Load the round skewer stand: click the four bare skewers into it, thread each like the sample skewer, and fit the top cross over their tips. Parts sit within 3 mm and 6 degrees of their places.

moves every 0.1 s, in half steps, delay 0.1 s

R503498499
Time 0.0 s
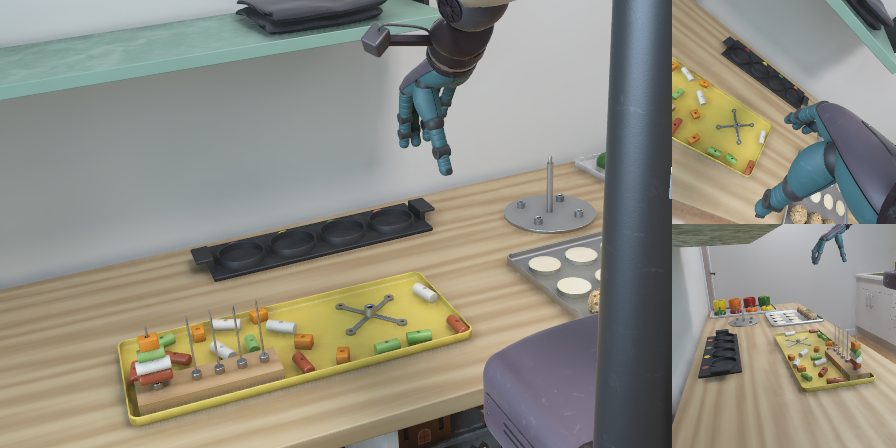C524 R518588497500600500470500596096t515488623i521606624m504606625r487607622l472604602e567492405

Rm500498500
Ri498500500m500481499r500489501l500498501
Ri496500500m500456485r500458494l502476507
Ri495500500m502446462r502437467l506446496
Rm502461457r503452448l507440467
Ri498500500m502484471l505464455
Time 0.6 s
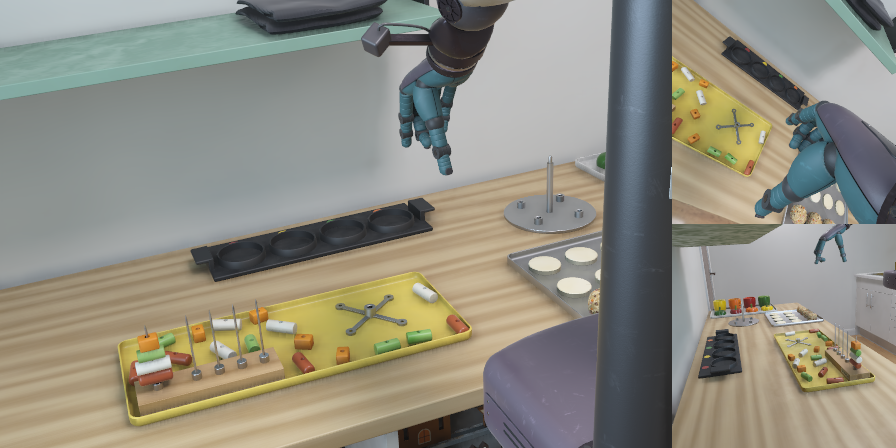C524 R518588497500600500470500596079t515488623i517606624m504559607r488560612l475574609e567492405

Rl501491466
Rm500499494l500501485
Rm500500495r500500498l500501496
Rr500500496l500501498 B504498500
Rr500500498 B515492501
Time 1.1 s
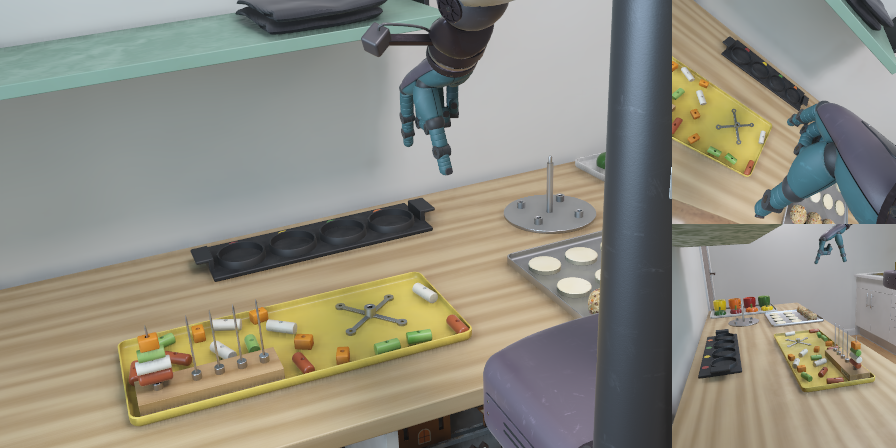C524 R518588497500600500470500596071t515488623i515606624m506543575r490540570l479539561e567492405

Rr500500498 B530484503
B542477504
B548474504
Rr500500499 B546475503
B538480503
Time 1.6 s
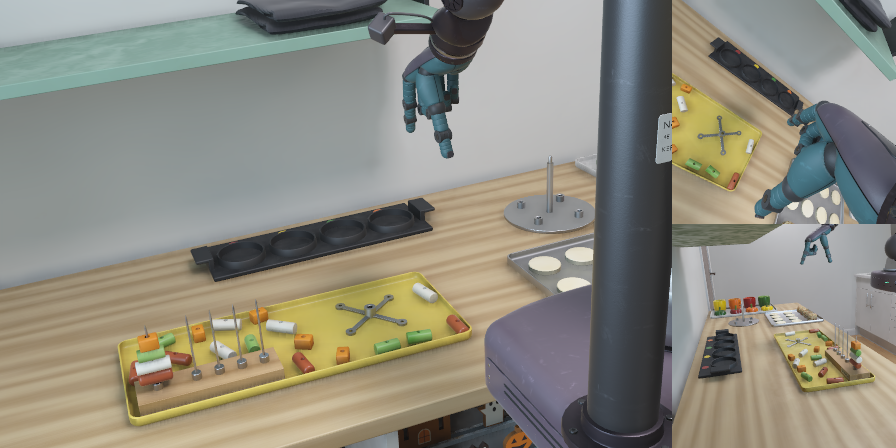C524 R521588515500600500470500595072t515488623i515606624m506543574r490540567l478539560e570492423

B526487502
B511494501
hold
R500498494
hold
